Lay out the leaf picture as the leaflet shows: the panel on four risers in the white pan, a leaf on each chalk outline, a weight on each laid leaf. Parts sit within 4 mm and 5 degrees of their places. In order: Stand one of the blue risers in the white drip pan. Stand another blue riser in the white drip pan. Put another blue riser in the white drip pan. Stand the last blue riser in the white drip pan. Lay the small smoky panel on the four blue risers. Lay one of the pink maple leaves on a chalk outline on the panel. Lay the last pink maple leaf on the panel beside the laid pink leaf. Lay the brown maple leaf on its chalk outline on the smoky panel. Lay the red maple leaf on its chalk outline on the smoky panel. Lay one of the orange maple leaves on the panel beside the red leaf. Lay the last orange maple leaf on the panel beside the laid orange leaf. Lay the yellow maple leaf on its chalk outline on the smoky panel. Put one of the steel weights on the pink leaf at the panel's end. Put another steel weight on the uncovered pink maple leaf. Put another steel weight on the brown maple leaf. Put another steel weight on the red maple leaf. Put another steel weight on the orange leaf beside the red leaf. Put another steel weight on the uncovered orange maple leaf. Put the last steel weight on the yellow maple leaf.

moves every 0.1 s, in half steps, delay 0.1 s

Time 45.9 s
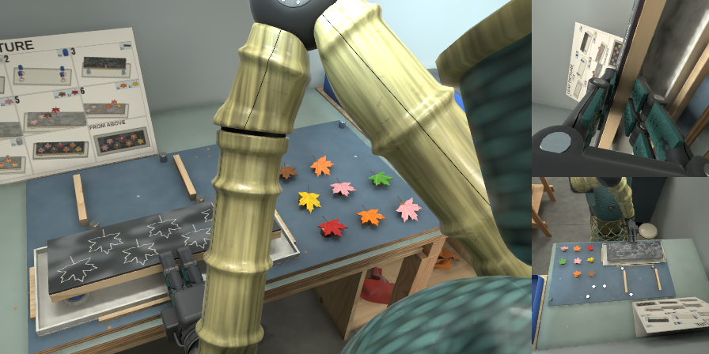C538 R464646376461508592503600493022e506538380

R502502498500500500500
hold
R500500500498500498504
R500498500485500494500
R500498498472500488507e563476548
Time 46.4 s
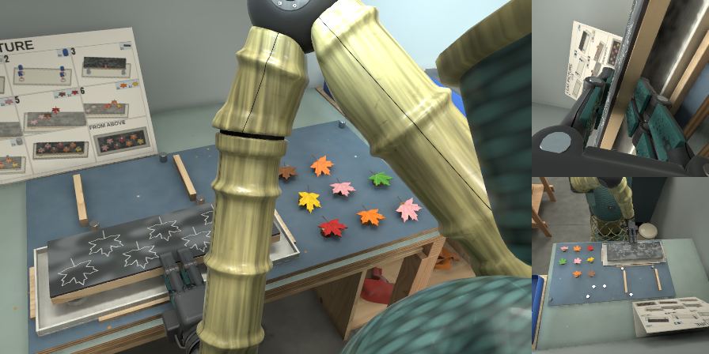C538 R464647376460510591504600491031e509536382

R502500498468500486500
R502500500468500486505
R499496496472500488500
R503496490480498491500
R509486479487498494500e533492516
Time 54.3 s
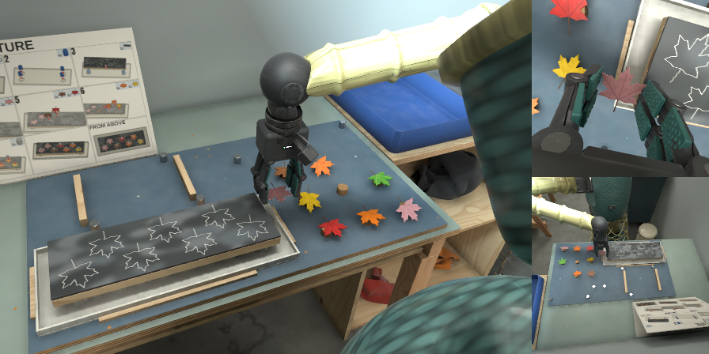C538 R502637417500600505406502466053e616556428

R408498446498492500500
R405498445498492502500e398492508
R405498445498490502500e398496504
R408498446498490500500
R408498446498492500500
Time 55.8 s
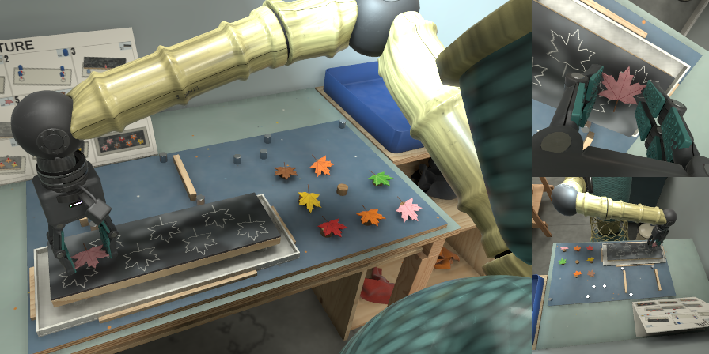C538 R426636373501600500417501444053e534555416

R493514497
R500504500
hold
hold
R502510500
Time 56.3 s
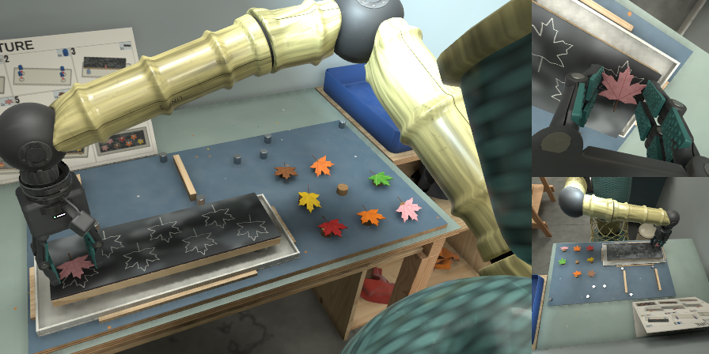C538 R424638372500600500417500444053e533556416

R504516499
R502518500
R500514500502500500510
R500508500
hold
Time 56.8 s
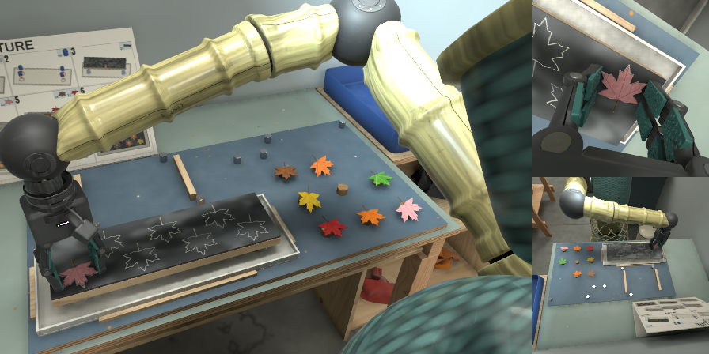C538 R424642372500600501417501444064e532557417

hold
hold
hold
R504486501
R517474506500500498497
R549478515502500498500
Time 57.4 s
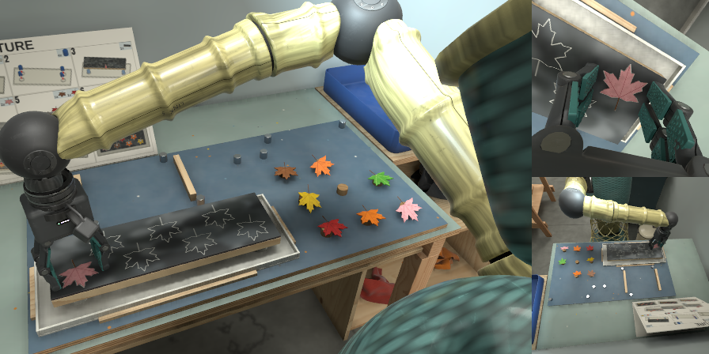C538 R426639373501600501417501444060e534556417

R580492525502500498500
R599498530501500496500
R606498533503500495500e590478524
R606500533503500495500
R605500531503500495500
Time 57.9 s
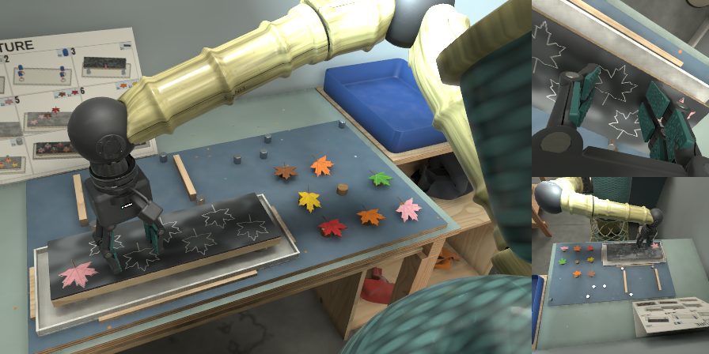C538 R452638381503600504417505444060e558551424

R606500533503500495500
R606498533503500493500
R606498533503500493500
R606500533503500495500
R606502533503500495500
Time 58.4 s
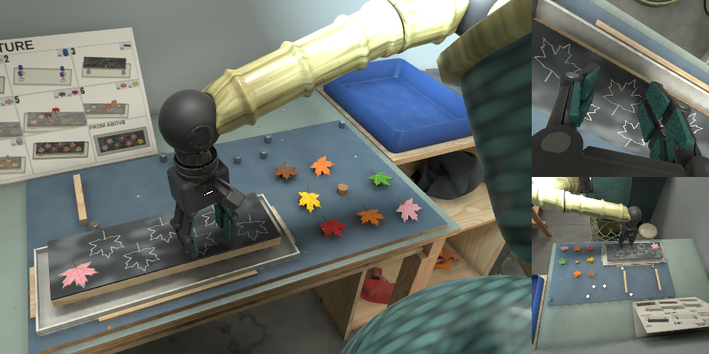C538 R481638391506600508418509444060e586549428

R606500533503500493500
R604500534503502493500
R604500534503502495500
R606500533505500495500
R606498533505500493500
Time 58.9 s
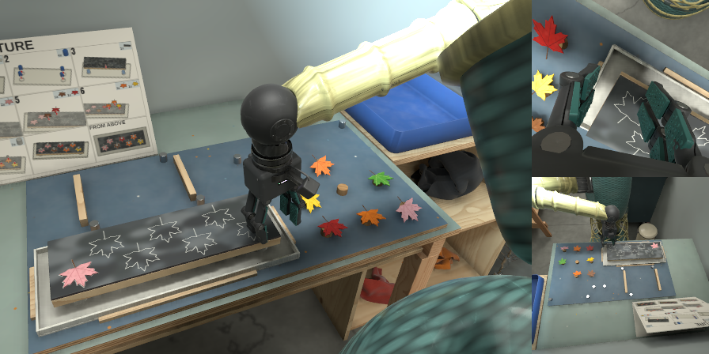C538 R511638400509599511418514445060e617552426

R604498534503500493500
R604500534503500495500e615534473
R608500533503500495500e615540468
R606500535505500493500e614542464
R604498534
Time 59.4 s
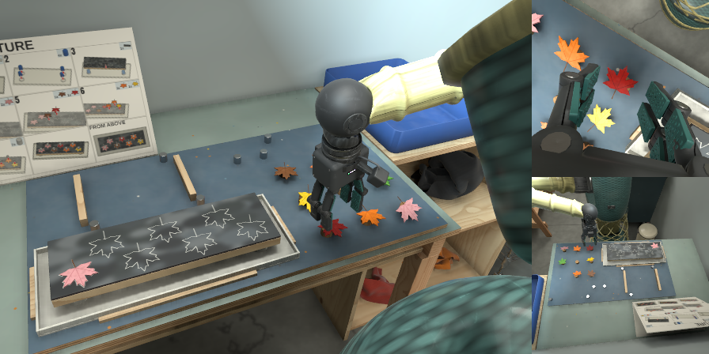C538 R540638409513598514418519445060e650561418

R604500534503502495500
R604500536505502495500
R604502534505500493500
R598506533505500493500
R587512530
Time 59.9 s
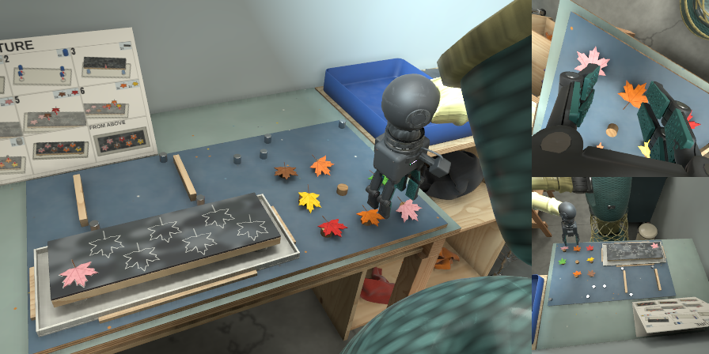C538 R569639419516597517419523446060e679578402

R555522520503500495500
R523528509
R505518503
hold
hold
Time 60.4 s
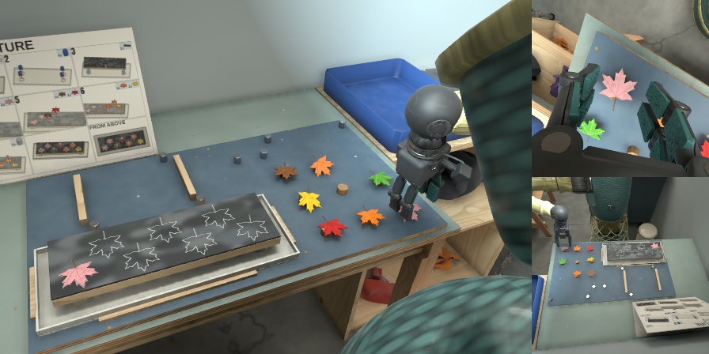C538 R577644421518597518419525447060e686585398

hold
R500506502500498498500
R503512504500494498500
R503520506500494498500
R505526505500494498500
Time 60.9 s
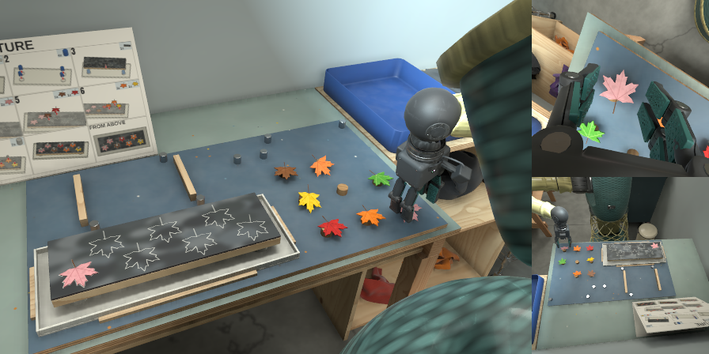C538 R577647422518596519421526444060e686586398

R503522504
R502514502
hold
hold
R500500500500500500484
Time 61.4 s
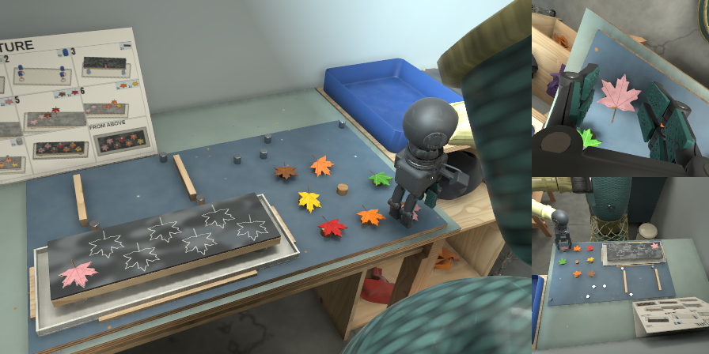C538 R578650423519596519422526443060e686587398

hold
hold
hold
R498498498
hold
hold
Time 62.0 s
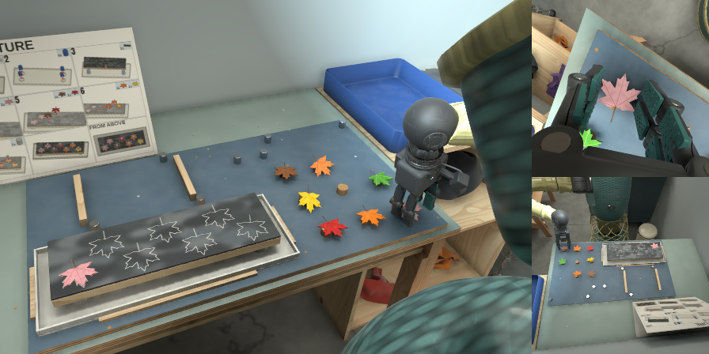C538 R578650423519596519422526443050e686587398

hold
R500484500
R496468499
R473456492498502500500e476470518
R445452486494504499500e449448540
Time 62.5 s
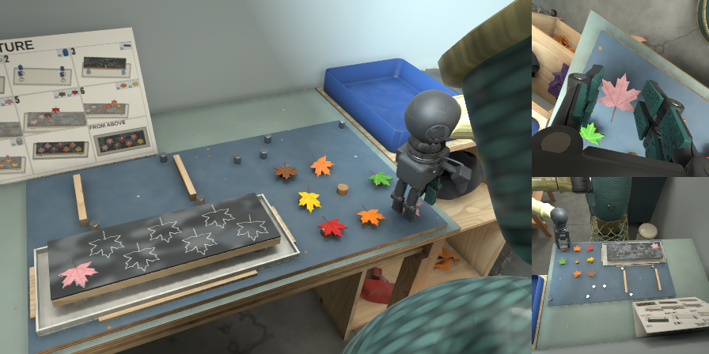C538 R576644422518597518422526443050e684584399

R419466481492504499500e423432555
R402484478492504501500e404430562
R395494474490506501500
R395494473488506504500
R395494474490506503500
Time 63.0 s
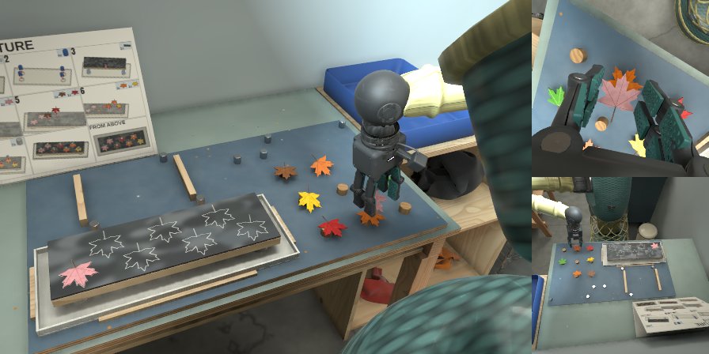C538 R550639416519598509419521445050e658565415

R395492474490506503500
R393494475490504503500
R393494475490504503500e392476536
R395492474490506503500e393482529
R395494474490506503500e394486525
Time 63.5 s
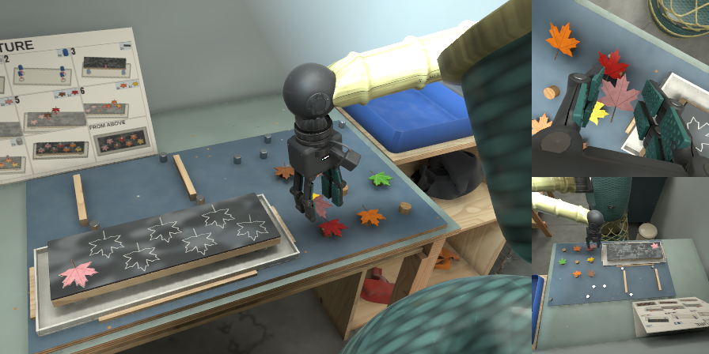C538 R520637409518598500416515448050e627555425

R396494476490506501500
R394494477490506501500
R393494475490506503500
R395494474490506503500
R396492476490506503500
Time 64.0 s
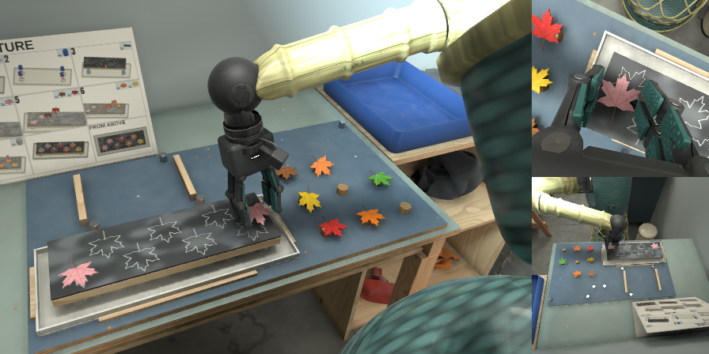C538 R491635402517598490413510451050e597552429

R394494477490506503500
R393494475490506503500
R393494475492506503500
R396494476492506503500
R394494477490506503500
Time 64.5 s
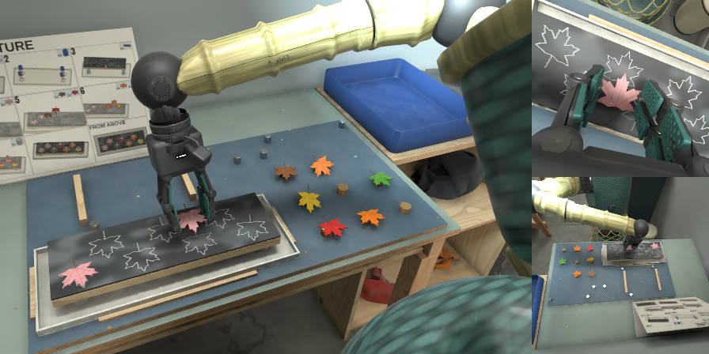C538 R462633395515597481411505455050e569554429

R394494477490506503500
R396496476492506503500
R402500478492504503500e414516480
R412510480492504503500
R446520490496504503500
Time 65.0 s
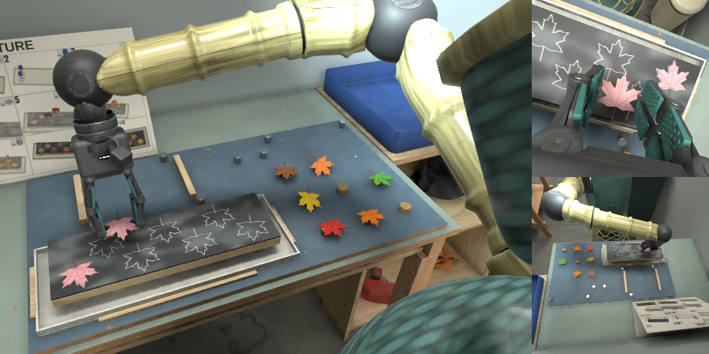C538 R434632388513595472409500459050e545560424

R479528497
R496518501
R500506502
hold
hold
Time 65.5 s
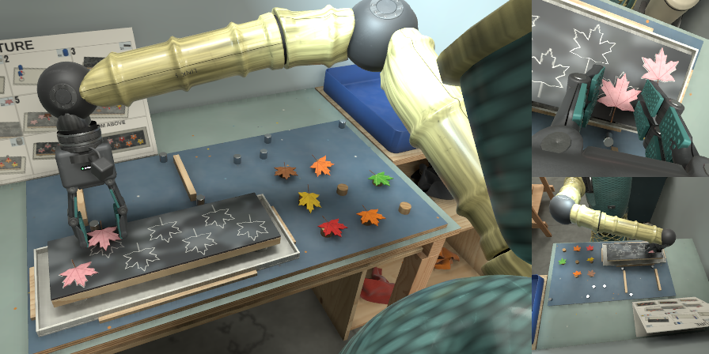C538 R432636388512595471409499460050e542562424

hold
hold
R502508498
R504516497502500500500
R502520498
R500516498500500500510
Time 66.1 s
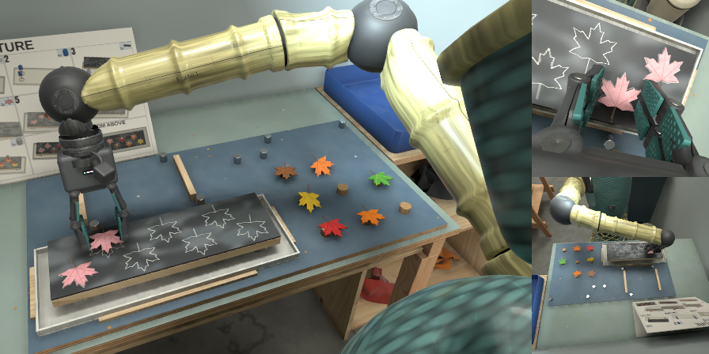C538 R432639388512595472408500460050e542563424

hold
hold
hold
hold
hold
R505488503
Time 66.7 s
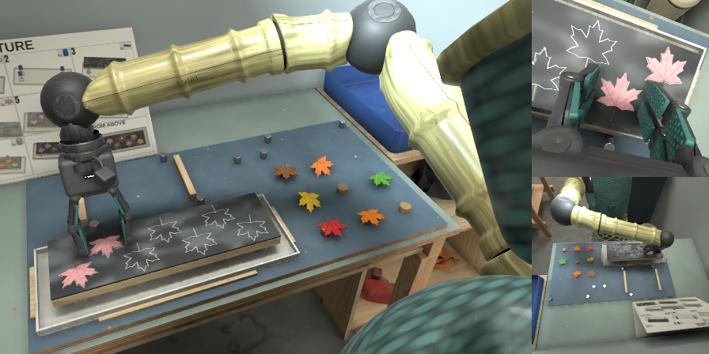C538 R432640387512595472408500460060e542564424

R511476508502502500505
R536482529506504501500
R559494548508506503500
R575500562508510503500e583478518
R580504567510510501500
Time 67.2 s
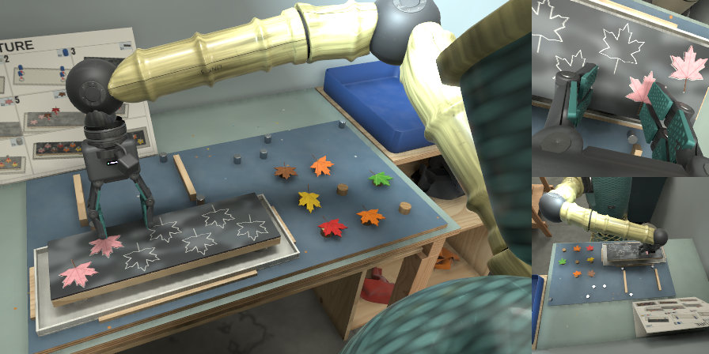C538 R444637397509597477407500464065e556559427

R580504567510510501500
R580504567510510503500
R582506567510510503500
R582504567510510503500
R580504567512510500500
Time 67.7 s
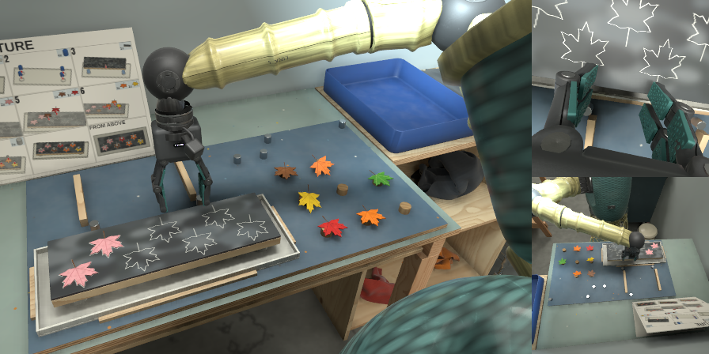C538 R467639416505599486403501474065e582557431

R580504567512510500500
R580506567510508501500
R580504565510508503500e584494492
R580504567510510503500e581496490
R580504565512510500500e581504490
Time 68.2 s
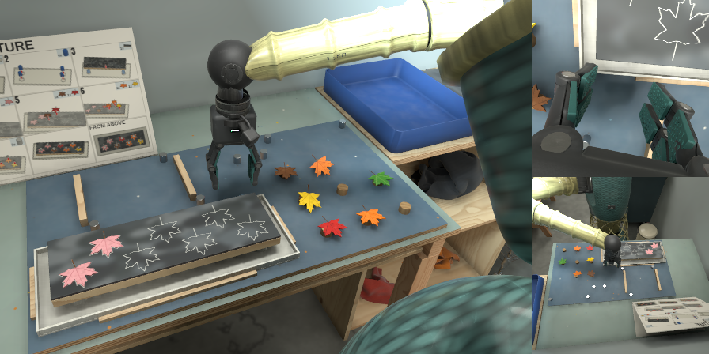C538 R490640435501600496401501483065e606556430

R580506567512510500500
R580506567510510501500
R575504562510510503500
R566506555510508503500
R544514536508506499500
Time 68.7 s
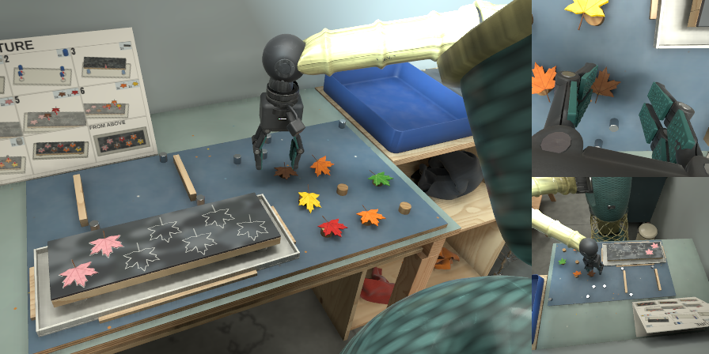C538 R511642453499600505400499492065e627560427

R521520517
R505514505
hold
hold
hold
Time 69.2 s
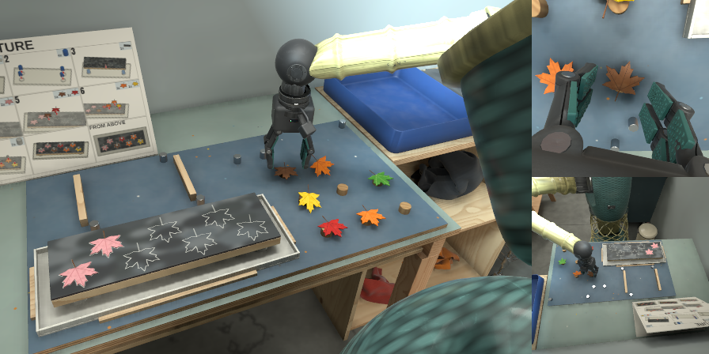C538 R514645455500600507400501494065e629561427

hold
hold
R500506498500502500500
R498514498
R498522500500502500500
R498526500
